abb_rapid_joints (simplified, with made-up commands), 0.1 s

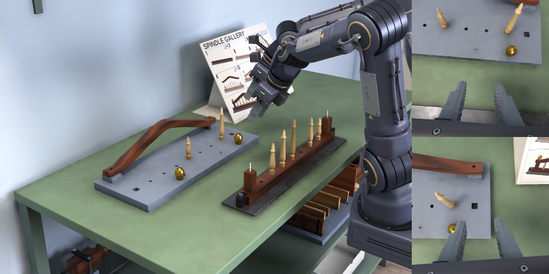R joints -50 38 -26 84 -19 44 33, 566 7 170, 50 4 -87, 8 -100 0, 36. L joints -35 8 -14 114 -40 42 43, 460 148 170, 49 0 -87, 0 -100 0, 36. Torso joints 465. Base. Camera -262 1312 725, 56 -72 -42, -79 -61 -1
T_ROB_R: MoveAbsJ [-50.0,38.4,-26.3,84.0,-18.7,43.6,33.0], v10, fine, tool0;
T_ROB_R: g_MoveTo 36.2;
T_ROB_L: MoveAbsJ [-34.8,8.4,-13.7,114.1,-39.8,42.1,42.7], v10, fine, tool0;
T_ROB_L: g_MoveTo 36.4;
Set_torso [464.9];
Set_base [0.0,0.0,0.0];

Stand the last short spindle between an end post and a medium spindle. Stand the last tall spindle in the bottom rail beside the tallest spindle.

T_ROB_R: MoveAbsJ [-49.2,45.4,-25.6,74.9,-17.0,46.6,35.3], v400, fine, tool0;
T_ROB_L: MoveAbsJ [-27.9,14.1,-15.2,108.1,-35.4,37.2,33.2], v300, fine, tool0;
Set_base [-0.2,-0.1,0.0];
